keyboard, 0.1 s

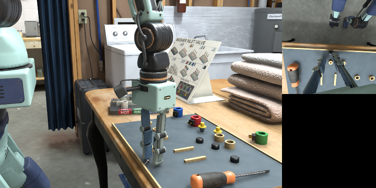R 27 315 637, 0 100 0, -61 0 79, 28. Camera 1112, 0 25 97, 100 0 0

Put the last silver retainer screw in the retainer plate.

> f1
